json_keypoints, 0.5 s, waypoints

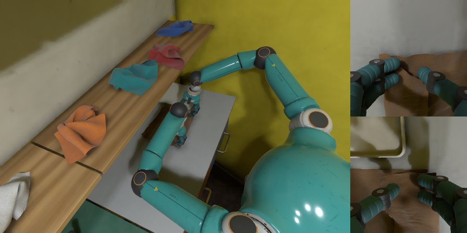R 624 -206 852, 19 7 -98, -94 -28 -20, 22, tips 0 -20 146, 12 19 147, -12 19 147. L 550 -6 855, 22 0 -98, 93 29 20, 22, tips 0 20 145, 12 -19 146, -12 -19 147. Base. Camera 84 419 1659, 51 -49 -71, -74 -66 -7
{"right": {"points": [600.7, -214.4, 969.0, 643.6, -200.2, 855.9, 604.0, -211.9, 847.3], "thumb": [0.0, -20.4, 145.5], "index": [11.5, 19.1, 146.5], "middle": [-11.5, 18.7, 146.6]}, "left": {"points": [523.9, -6.0, 971.8, 569.3, -0.3, 858.9, 530.2, -12.6, 850.3], "thumb": [0.0, 20.1, 145.3], "index": [11.5, -18.7, 146.3], "middle": [-11.5, -19.1, 146.5]}, "base": [0.0, 0.0, 0.000]}

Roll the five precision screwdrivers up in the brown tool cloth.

{"right": {"points": [608.2, -211.7, 961.2, 651.4, -197.4, 848.1, 611.3, -209.3, 839.3], "thumb": [0.0, -21.0, 145.4], "index": [11.5, 19.0, 146.5], "middle": [-11.5, 19.0, 146.7]}, "left": {"points": [528.2, 0.1, 963.6, 575.8, 2.1, 851.4, 536.4, -10.4, 842.5], "thumb": [0.0, 20.2, 145.3], "index": [11.5, -19.2, 146.1], "middle": [-11.5, -19.2, 146.5]}}
